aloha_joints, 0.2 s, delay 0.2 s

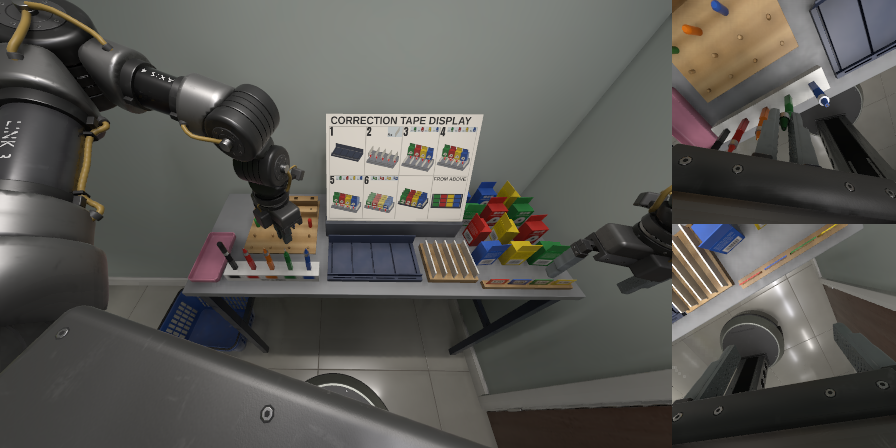R joints -39 135 32 120 -59 21 153, 445 -386 210, 0 0 -100, 0 -100 0, 110. L joints 115 36 -114 132 -70 9 156, 414 234 161, 1 0 -100, -47 -89 0, 13. Torso joints 755. Camera 124 21 597, 63 18 -76, 27 -96 0
[2.013, 0.620, -1.984, 2.297, -1.223, 0.160, 2.720, 0.11, -0.677, 2.355, 0.562, 2.090, -1.033, 0.369, 2.666, 1.00, 0.755]

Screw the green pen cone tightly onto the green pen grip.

[2.005, 0.612, -1.972, 2.363, -1.220, 0.148, 2.855, 0.00, -0.675, 2.354, 0.562, 2.094, -1.033, 0.368, 2.668, 1.00, 0.755]
